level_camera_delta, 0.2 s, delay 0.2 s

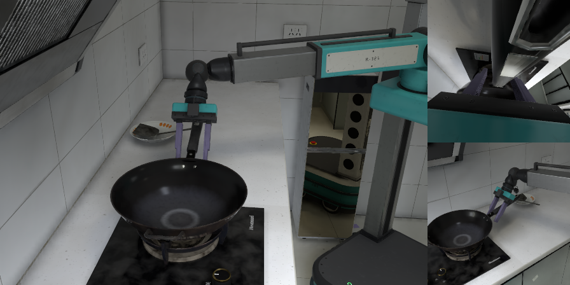R -61 590 1133, -5 81 -59, 99 -1 -10, 66. Camera 719, 0 43 91, 100 -1 0

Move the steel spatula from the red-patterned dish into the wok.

R500472501500500500500
